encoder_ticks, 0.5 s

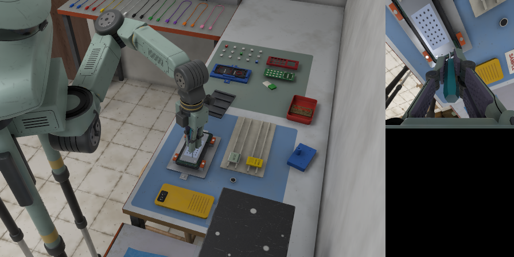R joints -72 108 72 134 64 90 -96, 546 0 116, 0 0 -100, 52 -85 0, 12. Torso joints 606. Base. Camera 399 -782 926, 14 71 -69, 98 -19 -1
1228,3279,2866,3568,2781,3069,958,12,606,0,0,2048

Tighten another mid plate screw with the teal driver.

1241,3284,2875,3559,2786,3063,398,0,607,0,0,2048
